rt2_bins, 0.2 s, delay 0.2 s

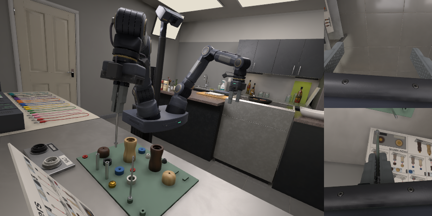R 461 -620 1169, 6 -17 -98, 94 33 0, 5. L 482 167 1139, 0 0 -100, 0 100 0, 110. Base. Camera 837 -842 1291, -67 70 -25, 70 70 11

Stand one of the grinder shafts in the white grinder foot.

0 94 115 125 127 129 122 255 128 128 128 128 128 128 0 128 128 128
